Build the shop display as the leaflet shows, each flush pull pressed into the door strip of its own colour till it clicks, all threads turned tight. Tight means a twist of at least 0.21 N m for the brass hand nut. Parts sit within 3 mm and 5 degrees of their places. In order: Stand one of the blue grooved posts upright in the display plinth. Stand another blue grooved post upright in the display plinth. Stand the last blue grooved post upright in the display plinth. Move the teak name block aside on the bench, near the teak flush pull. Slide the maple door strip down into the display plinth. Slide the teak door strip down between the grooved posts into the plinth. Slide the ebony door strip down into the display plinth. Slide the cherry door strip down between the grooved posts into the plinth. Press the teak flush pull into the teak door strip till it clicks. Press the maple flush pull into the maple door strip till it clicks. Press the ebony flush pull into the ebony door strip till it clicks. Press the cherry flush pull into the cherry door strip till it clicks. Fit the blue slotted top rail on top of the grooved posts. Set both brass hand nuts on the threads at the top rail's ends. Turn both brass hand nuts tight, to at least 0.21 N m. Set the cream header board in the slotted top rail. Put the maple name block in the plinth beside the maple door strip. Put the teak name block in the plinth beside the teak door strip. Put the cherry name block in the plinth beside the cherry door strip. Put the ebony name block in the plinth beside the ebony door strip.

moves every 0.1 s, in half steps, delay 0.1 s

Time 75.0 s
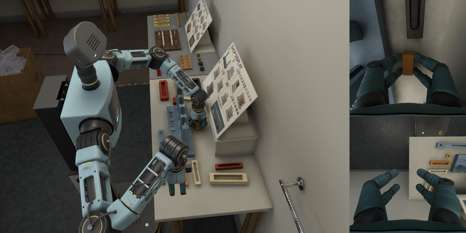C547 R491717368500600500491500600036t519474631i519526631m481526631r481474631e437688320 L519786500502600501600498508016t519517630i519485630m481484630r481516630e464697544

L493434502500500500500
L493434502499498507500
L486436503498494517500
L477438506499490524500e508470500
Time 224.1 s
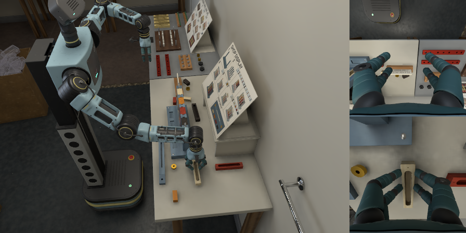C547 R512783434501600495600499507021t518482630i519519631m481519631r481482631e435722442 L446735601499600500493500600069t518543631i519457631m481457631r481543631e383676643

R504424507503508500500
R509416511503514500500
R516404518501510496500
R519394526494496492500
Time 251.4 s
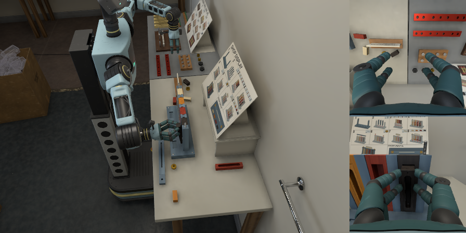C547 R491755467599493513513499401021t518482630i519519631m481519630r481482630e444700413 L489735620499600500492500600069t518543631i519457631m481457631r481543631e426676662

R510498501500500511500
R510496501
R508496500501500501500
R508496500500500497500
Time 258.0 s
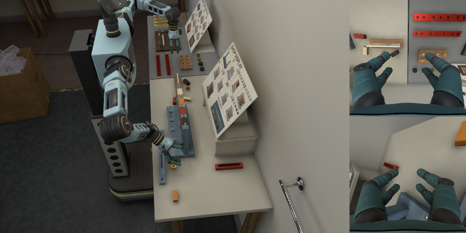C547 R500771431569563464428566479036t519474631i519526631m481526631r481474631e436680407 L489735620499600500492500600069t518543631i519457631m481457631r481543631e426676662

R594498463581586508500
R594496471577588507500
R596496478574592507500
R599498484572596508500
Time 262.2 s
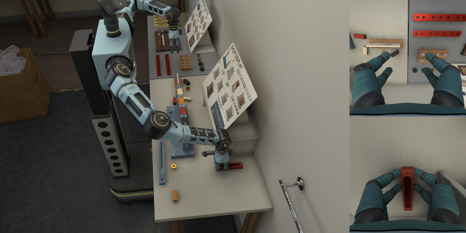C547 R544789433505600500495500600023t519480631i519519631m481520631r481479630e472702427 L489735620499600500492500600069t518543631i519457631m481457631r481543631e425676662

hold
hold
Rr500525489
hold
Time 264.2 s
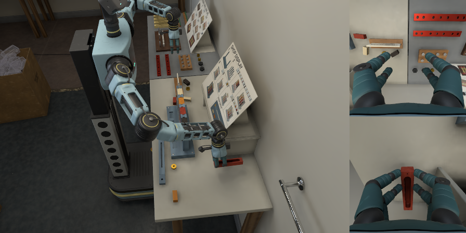C547 R537769424516597482479521596021t519481630i519518630m481518630r481481630e458690415 L489735620499600500492500600069t518543631i519457631m481457631r481543631e425676662

R426462479429414485500
R425468492425410489500
R426472496422412492500
R426474502419414495500
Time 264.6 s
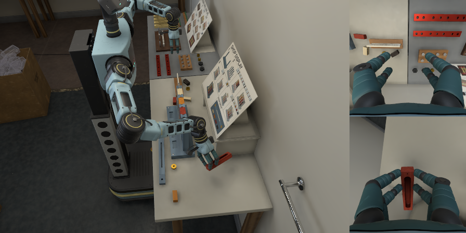C547 R526763421538583459445555563021t519481630i519518630m481518630r481481630e444683409 L489735620499600500492500600069t518543631i519457631m481457631r481543631e425676662

R428476506415418496500i500474487m500475488
R427478513409422496500
R428478520405428495500
R426478531402432492500
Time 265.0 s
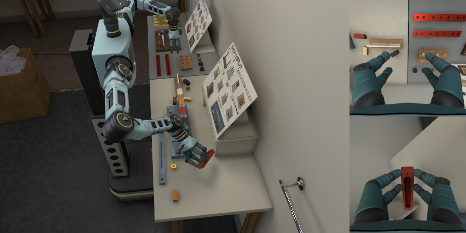C547 R514759422563557448431573497021t519481630i519518630m481518630r481481630e437679408 L489735620499600500492500600069t518543631i519457631m481457631r481543631e425676662

R423476543402434489500
R416472556399434489500
R409472566399436492500
R404474583399438495500
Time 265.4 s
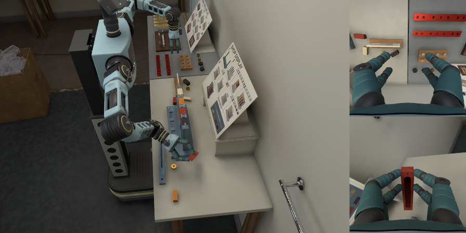C547 R502753429586523454449554433021t519481630i519518630m481518630r481481630e437683408 L489735620499600500492500600069t518543631i519457631m481457631r481543631e426676662

R402480597404440499500
R409488612418444499500
R422494625438448499500e514552511
R441502637465450494500e519564515
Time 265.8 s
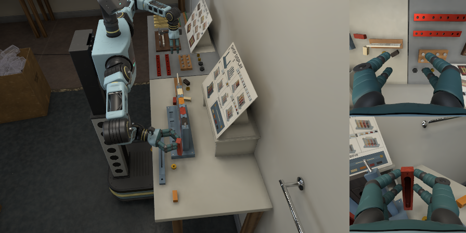C547 R486749447598505480479509403021t519481630i519518630m481518630r481481630e437690409 L489735620499600500492500600069t518543631i519457631m481457631r481543631e426676662

R461506645486450492500e526570522
R479516643498452487500
R493522632503458486500
R504526606501466484500
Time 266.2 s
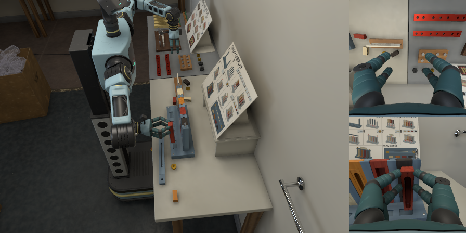C547 R479750472600498507507500400021t519481630i519518630m481518630r481481630e442703413 L489735620499600500492500600069t518543631i519457631m481457631r481543631e426676662

R509524578498474484500
R508518547
hold
R500504506499496499500
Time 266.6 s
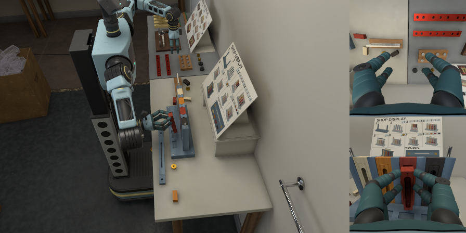C547 R481753485597490521521499402021t519481630i519518630m481518630r481481630e445710418 L489735620499600500492500600069t518543631i519457631m481457631r481543631e426676662

hold
R497500500
hold
hold
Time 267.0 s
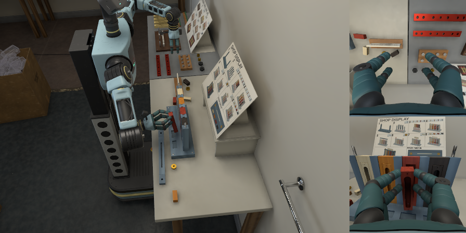C547 R481754485597490522522498402021t519481630i519518630m481518630r481481630e445710417 L489735620499600500492500600069t518543631i519457631m481457631r481543631e426676662

R503500500501500501500
R507500498
R516500498500500503500
R521500498500502503500
R520502500
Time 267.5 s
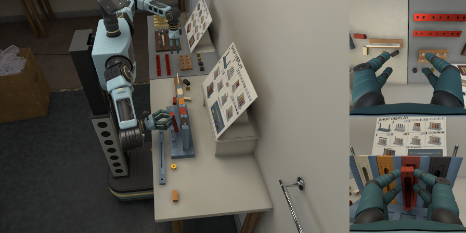C547 R483754485597492522522499402021t519481630i519518630m481518630r481481630e445709417 L489735620499600500492500600069t518543631i519457631m481457631r481543631e426676662

R517500500
R511500497
R507498493500504500500
R507500496501512501500i500473486m500475489
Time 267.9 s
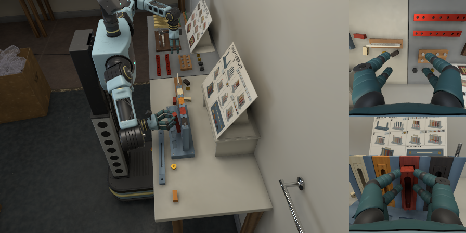C547 R486754485598492521521499402021t519481630i519518630m481518630r481481630e446709417 L489735620499600500492500600069t518543631i519457631m481457631r481543631e426676662

R509500503503518500500
R510500507503520500500
R511502508501518501500
R509504505502512504500
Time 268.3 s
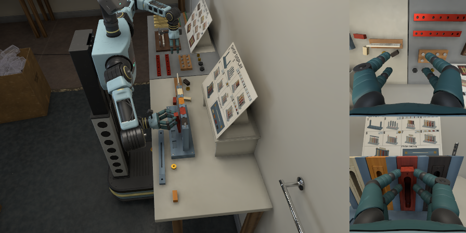C547 R488754485599493509509501400021t519481630i519518630m481518630r481481630e447713420 L489735620499600500492500600069t518543631i519457631m481457631r481543631e426676662

R509504503500506506500
R509500503500502508500
R510500501499500510500
R510498501499500510500
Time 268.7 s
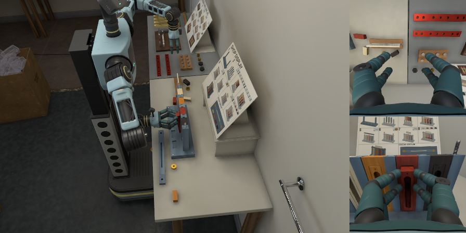C547 R490754486600497507507501400021t519481630i519518630m481518630r481481630e447713420 L489735620499600500492500600069t518543631i519457631m481457631r481543631e426676662

R508496500
R508496500
R510496501
R508498500501500499500
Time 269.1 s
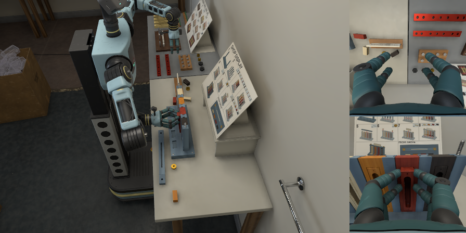C547 R492754486600500507507501400021t519481630i519518630m481518630r481481630e448712419 L489735620499600500492500600069t518543631i519457631m481457631r481543631e426676662

R506498500
R503498500500498497500
hold
hold
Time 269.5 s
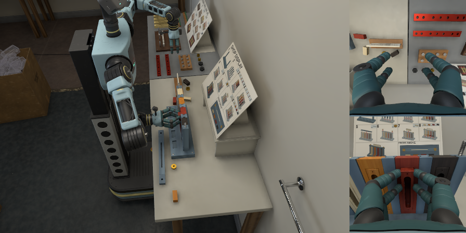C547 R492754486600499508508501400021t519481630i519518630m481518630r481481630e448712419 L489735620499600500492500600069t518543631i519457631m481457631r481543631e426676662

R500498500501500499500
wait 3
Rt500508497i500486494m500487495r500513495
Rt501500500i500501500m500500499r500499500
Rt500498500i500502500m500502500r500498500
Rt500496500i500504500m500504500r500496500
hold
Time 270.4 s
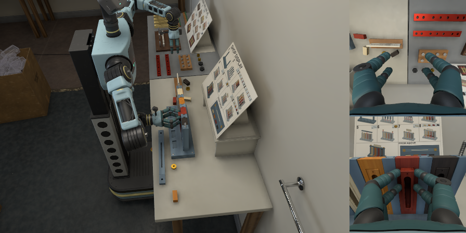C547 R492754486600498508508501400026t519478630i519520630m481520630r481479630e448712419 L489735620499600500492500600069t518543631i519457631m481457631r481543631e426676662

hold
Rt500501500
Rt500501500m500503500r500498500
Rm500503501r500497501
hold
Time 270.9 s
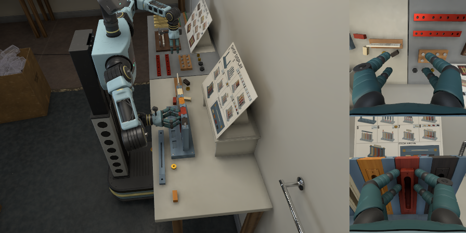C547 R493754486600498508508501400028t519477630i519522630m481521630r481478630e448712419 L489735620499600500492500600069t518543631i519457631m481457631r481543631e426676662

Rm500503501
Rr500497501
R496500499
R491500497m500504501r500496500
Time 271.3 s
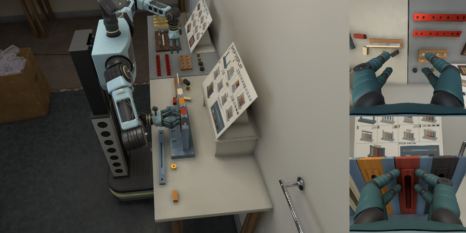C547 R492754486600498508508501400029t519477630i519522630m481522630r481478630e448712419 L489735620499600500492500600069t518543631i519457631m481457631r481543631e426676662

R483502498
R472502498r500497500
R472506498t500509501i500490501m500490501r500510501
R477512498499500501500r500510501
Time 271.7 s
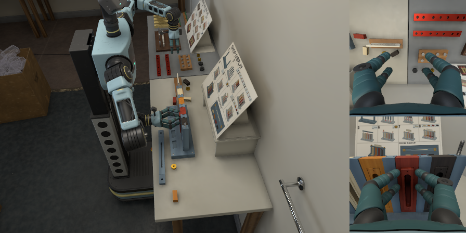C547 R490754486600498508508501400029t519477630i519522630m481525631r481474630e447712419 L489735620499600500492500600069t518543631i519457631m481457631r481543631e426676662

R490520499t500509501i500490501m500488500r500511501e506510508
R496524499t500504500i500496500r500505500
R499524499500500503500t500503500i500497500m500496499r500506500
R497524500t500503499i500494498m500493498r500506498
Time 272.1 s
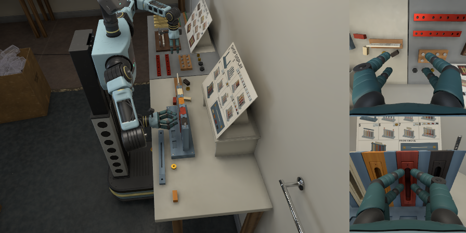C547 R488758486600499508508501400009t519487631i519512631m481512631r481486631e447714421 L489735620499600500492500600069t518543631i519457631m481457631r481543631e426676662

R499522499t500511495i500482492m500482492r500517492
R504518498t500504498i500493497m500493497r500507497
R514512500499500501500t500509496i500486493m500486493r500515493
R523506502t500497503i500507503m500506503r500496503
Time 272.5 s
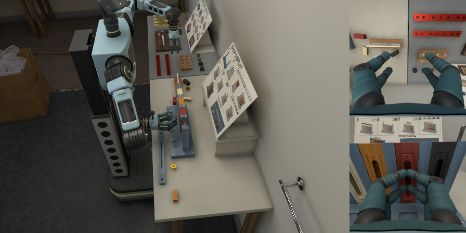C547 R488761486600500508508501400000t519492629i519505628m481505629r481493629e448716422 L489735620499600500492500600069t518543631i519457631m481457631r481543631e426676662

R527502501
R526500502t500496502m500506502r500495502
R524498501t500498500m500503501r500498501
R527498501t500499500
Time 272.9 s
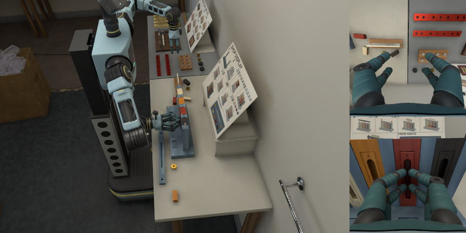C547 R492762486600501508508500400004t519490631i519510631m481509630r481490630e449715422 L489735620499600500492500600069t518543631i519457631m481457631r481543631e426676662

R531498502m500503501r500498501
R534500502t500499501
R534500502
R533500501i500502501m500504502r500497501
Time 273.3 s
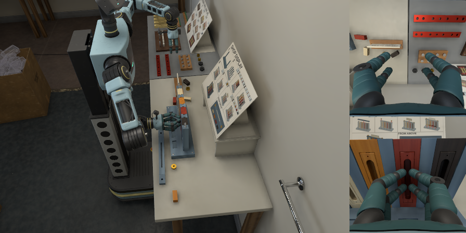C547 R493762486600501508508500400004t519490631i519510630m481509630r481490630e449715422 L487735620500600500492500600069t518543631i519457631m481457631r481543631e426676662

Rt500498501r500497502
Rr500496502
Ri500503502m500505503
hold
Rm500506503
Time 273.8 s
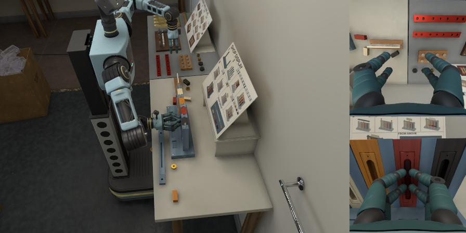C547 R493762486600501508508500400004t519490631i519510630m481509630r481490630e449715422 L487735620500600500492500600069t518543631i519457631m481457631r481543631e426676662

Rt500497501r500495502
Rm500507503
Rt500497502r500495503
Ri500504503m500508504
Ri500505503r500494503
Rm500509504r500494503
hold
Rr500493503
Ri500506502m500510504
Rt500496501 L513504501
Rm500511504 L516506501
Ri500506503r500492503 L517508502
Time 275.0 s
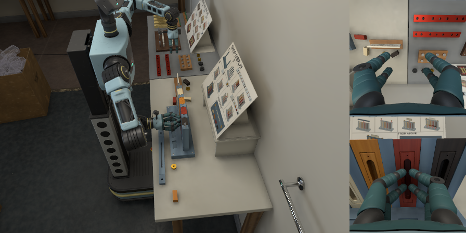C547 R493762486600502508508500400004t519490631i519510631m481509630r481490631e449715422 L488735620500600500492500600069t518543631i519457631m481457631r481543631e427676662

Ri500507503m500512504 L516506501
hold
Rr500491503
Rt500496502m500513505
Ri500508503
R527500501t500488501i500516503m500522504r500482503
R507500498t500486501i500517503m500524504r500481503
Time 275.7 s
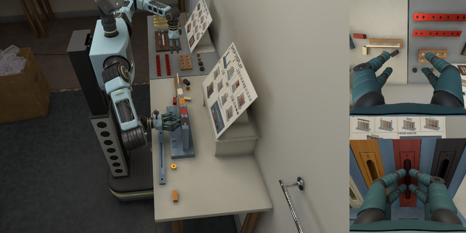C547 R493762486600502508508500400004t519490631i519510631m481509630r481490631e449715422 L489735620500600500492500600069t518543631i519457631m481457631r481543631e427676662

R483500498t500483501i500521502m500527503r500478502
R459500494t500480499i500528500m500534500r500474500
R436502494504500501500i500519499m500528498r500479499
R421504496511496508500t500496499i500506499m500510498r500494499e482502496
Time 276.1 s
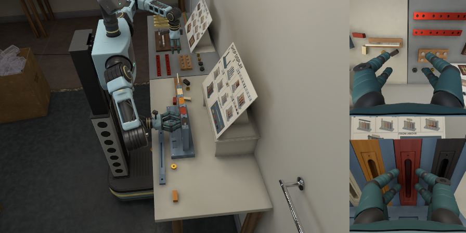C547 R489762486600502508508500400046t519469631i519532632m481535633r481468632e447716422 L491736621499600500492500600069t518543631i519457631m481457631r481543631e427676662

R424510502524492521500t500505500i500494499m500491499r500506499e486492489
R449518510542488537500t500507500i500491499m500485499r500510499e492472479
R481526517559488551500t500505500m500487499r500508499
R510528521568494559500i500496500m500493500
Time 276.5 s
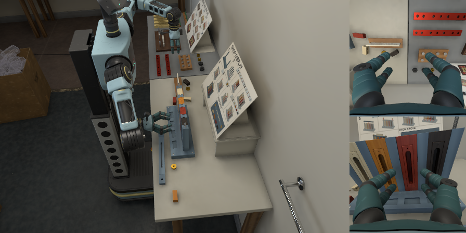C547 R478765487597518516511524403042t519471631i519530631m481531631r481470631e445712419 L490735620499600500492500600069t518543631i519457631m481457631r481543631e427676662

R523526522565502559500
R526518519553508551500r500501500
R519510515538508539500m500499500
R509504508520504522500
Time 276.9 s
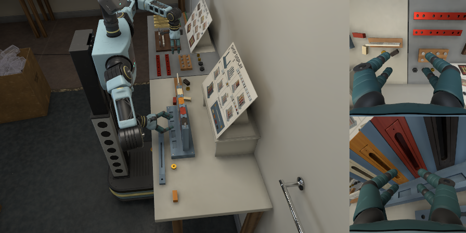C547 R482769491588541523496556417039t519472631i519528631m481528631r481472631e445706415 L490736620499600500492500600069t518543631i519457631m481457631r481543631e427676662

hold
R500500500
R500500500500500500500
hold
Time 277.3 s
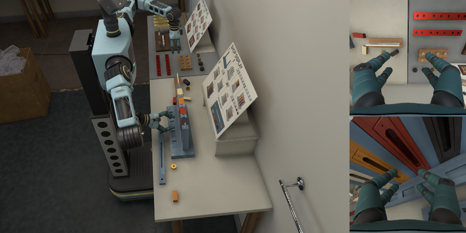C547 R482770491587544524493558419039t519472631i519528631m481528631r481472631e445704415 L490736620499600500492500600069t518543631i519457631m481457631r481543631e427676662

hold
B498498500
B494491500
B487480501
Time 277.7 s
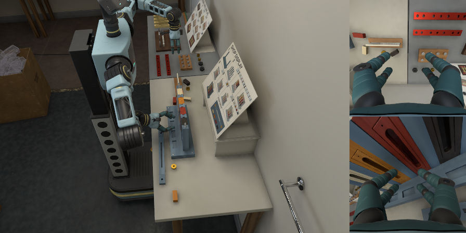C547 R482770491587544524493558419039t519472631i519528631m481528631r481472631e445705413 L490736620499600500492500600069t518543631i519457631m481457631r481543631e426676661

B479468501
R494500489 B473458501
B469450501
B466447501
